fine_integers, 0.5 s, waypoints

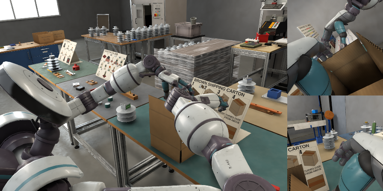R 837 -156 293, 59 32 -74, 69 -67 26, 78, tips 21 8 153, 34 106 154, 9 106 154. L 831 29 285, 7 -42 -91, -5 91 -42, 119, tips 21 22 147, 30 -140 147, 6 -141 148. Base. Camera 26 -706 796, 57 72 -41, 77 -64 -5
83733,-15638,29296,-26113,-12552,-11225,7797,2108,765,15306,3372,10593,15434,900,10611,15437,83130,2911,28543,-960,30089,-6588,11900,2145,2177,14682,2972,-13996,14726,574,-14073,14819,0,0,0

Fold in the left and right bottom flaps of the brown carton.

83870,-15833,29381,-26123,-12541,-11210,7594,2112,976,15318,3378,10606,15482,897,10626,15440,83287,2827,27905,-956,30029,-6904,11900,2152,2415,14575,2969,-13998,14723,578,-14074,14815,4,-13,-4
